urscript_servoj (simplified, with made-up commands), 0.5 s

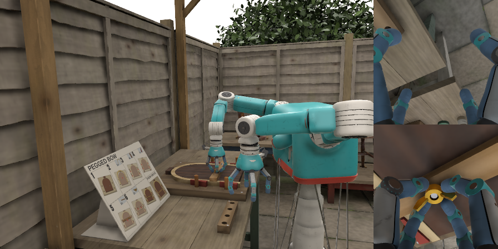R joints 98 45 -98 108 -84 66 81, 418 -126 87, 0 0 -100, -100 3 0, 25, tips 0 -20 122, 18 0 122, 0 18 122, -18 0 122. L joints 81 101 -77 125 -76 81 -140, 350 407 184, 0 -1 -100, -100 0 0, 102, tips 0 58 123, 57 0 123, 0 -58 123, -58 0 123. Torso joints 415. Base. Camera 522 1351 557, 3 -99 -15, -100 -2 -4
right: servoj([1.7050, 0.7900, -1.7093, 1.8843, -1.4626, 1.1586, 1.4162])
right: rq_move(204)
right: set_thumb([0.000, -0.020, 0.122])
right: set_index([0.018, 0.000, 0.122])
right: set_middle([0.000, 0.018, 0.122])
right: set_ring([-0.018, 0.000, 0.122])
left: servoj([1.4162, 1.7647, -1.3392, 2.1739, -1.3314, 1.4166, -2.4373])
left: rq_move(49)
left: set_thumb([0.000, 0.058, 0.123])
left: set_index([0.057, 0.000, 0.123])
left: set_middle([0.000, -0.058, 0.123])
left: set_ring([-0.058, 0.000, 0.123])
set_torso([0.415])
set_base([0.000, 0.000, 0.0000])

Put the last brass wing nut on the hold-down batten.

right: servoj([1.7517, 1.0028, -1.6787, 2.0535, -1.4134, 1.2128, 1.3994])
right: rq_move(171)
right: set_thumb([0.000, -0.027, 0.123])
right: set_index([0.028, 0.000, 0.124])
right: set_middle([0.000, 0.028, 0.123])
right: set_ring([-0.028, 0.000, 0.124])
left: rq_move(48)
left: set_index([0.058, 0.000, 0.123])
set_base([0.000, 0.000, -0.0004])
